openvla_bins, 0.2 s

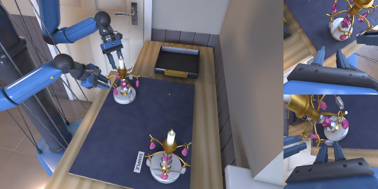R -165 -48 871, 57 30 76, -4 94 -35, 24. L -119 -148 943, 29 90 32, -82 40 -40, 38. Base. Camera 668, 0 -71 -71

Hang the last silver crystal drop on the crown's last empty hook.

128 128 128 128 128 128 102 128 128 128 128 128 128 104 128 128 128
